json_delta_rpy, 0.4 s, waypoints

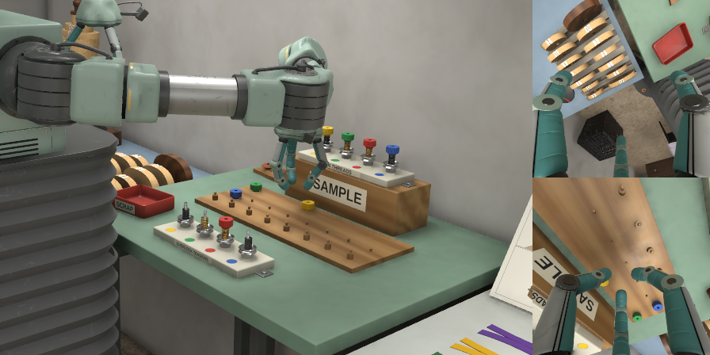R 564 -197 84, -1 0 -100, -49 87 1, 34, tips 0 -25 146, 22 12 146, -21 12 146. L 382 231 260, 0 0 -100, 0 -100 0, 142, tips 0 82 147, 71 -41 147, -71 -41 147. Base. Camera -494 -1268 559, 64 70 -30, 75 -66 4

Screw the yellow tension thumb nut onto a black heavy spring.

{"right": {"position": {"x": 53.8, "y": 13.0, "z": -31.0}, "rotation": {"roll": -0.1, "pitch": -0.6, "yaw": 0.5}, "thumb": {"thumb_x": 0.0, "thumb_y": -0.1, "thumb_z": 0.0}, "index": {"index_x": 0.4, "index_y": 0.1, "index_z": -0.1}, "middle": {"middle_x": 0.8, "middle_y": -0.1, "middle_z": -0.2}}, "left": {"position": {"x": -0.4, "y": -0.1, "z": 0.1}}, "base": {"forward": 0.1, "left": -0.3, "turn_left": 0.0}}
